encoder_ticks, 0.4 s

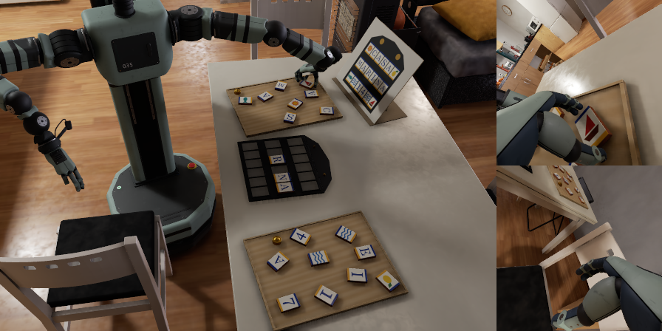R joints 151 78 21 128 42 12 -69, 427 -301 132, 0 0 -100, 94 34 0, 66, tips 13 0 105, 20 79 105, 5 79 105, -8 34 56. L joints 88 64 -10 38 48 -79 100, 135 680 26, 0 0 -100, 84 54 0, 65, tips 12 0 104, 20 -78 106, 6 -78 105, -8 -34 55. Torso joints 686. Base. Camera 1476 -164 1170, -63 27 -73, 39 92 0
3761,2931,2289,3507,2531,2182,1268,66,13,0,105,20,79,105,5,79,105,-8,34,56,3050,2774,1932,2479,2594,1146,3191,65,12,0,104,20,-78,106,6,-78,105,-8,-34,55,686,0,0,2048

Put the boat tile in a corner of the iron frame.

3761,2931,2289,3507,2531,2182,1268,67,13,0,105,20,80,105,5,79,105,-8,34,56,3040,2775,1942,2475,2583,1147,3202,52,13,-8,104,20,-72,106,5,-72,105,-8,-34,55,686,0,0,2048
